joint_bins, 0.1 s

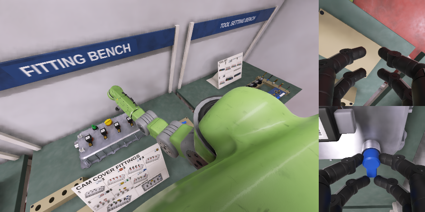R joints -8 36 17 43 119 124 149, 627 -201 105, -3 -31 -95, 99 -12 0, 19, tips 18 -18 146, 18 17 146, -18 10 143, -18 -11 143. L joints 76 -51 90 72 56 -143 -85, 152 491 166, 0 0 -100, -41 91 0, 16, tips 18 16 147, 18 -16 147, -18 -16 147, -18 17 147. Torso joints 848. Base. Head -38 52. Camera 89 -45 814, 49 -38 -78, -61 -79 0

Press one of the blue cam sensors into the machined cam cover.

128 127 129 129 127 130 127 8 128 129 128 128 128 128 128 128 128 128 129 127 128 128 128 128 128 128 128 34 128 128 128 128 128 128 128 128 128 128 128 128 128 128 128 128 128 128
